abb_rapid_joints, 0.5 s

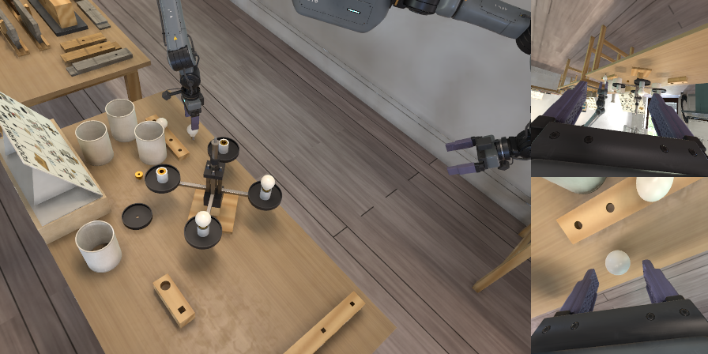R joints 68 67 -123 103 -39 -18 -15, 300 -401 107, 0 0 -100, -71 -71 0, 68. L joints 106 93 -129 83 -72 53 -6, 312 499 350, 7 -78 -62, 100 9 0, 94. Torso joints 561. Base. Camera 1275 128 1145, -62 -13 -77, -34 93 12
T_ROB_R: MoveAbsJ [68.1,66.7,-122.9,102.9,-38.9,-18.5,-15.2], vmax, fine, tool0;
T_ROB_R: g_MoveTo 67.8;
T_ROB_L: MoveAbsJ [106.1,92.8,-129.2,83.4,-71.8,53.3,-6.2], vmax, fine, tool0;
T_ROB_L: g_MoveTo 93.8;
Set_torso [561.2];
Set_base [0.0,0.0,0.0];

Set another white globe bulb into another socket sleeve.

T_ROB_R: MoveAbsJ [61.7,60.6,-122.9,94.6,-32.8,-17.3,-16.1], vmax, fine, tool0;
T_ROB_L: MoveAbsJ [106.1,92.9,-129.2,83.5,-71.7,53.3,-6.2], vmax, fine, tool0;
T_ROB_L: g_MoveTo 94.0;
Set_base [0.1,0.0,0.0];
